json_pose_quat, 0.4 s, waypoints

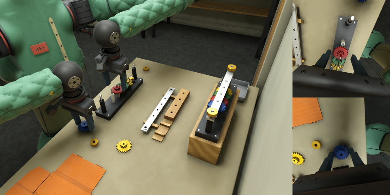R 562 -118 29, 0 0 -100, -96 -28 0, 50. L 530 62 83, 0 0 -100, -96 -27 0, 64. Camera 1104 -323 606, -55 52 -66, 71 70 -5
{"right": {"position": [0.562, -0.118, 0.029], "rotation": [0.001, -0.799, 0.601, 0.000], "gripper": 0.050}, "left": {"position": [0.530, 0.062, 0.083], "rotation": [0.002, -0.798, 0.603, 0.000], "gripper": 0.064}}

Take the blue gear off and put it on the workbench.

{"right": {"position": [0.562, -0.118, 0.013], "rotation": [0.000, -0.801, 0.598, -0.001], "gripper": 0.041}, "left": {"position": [0.530, 0.062, 0.067], "rotation": [0.001, -0.801, 0.599, 0.001]}}
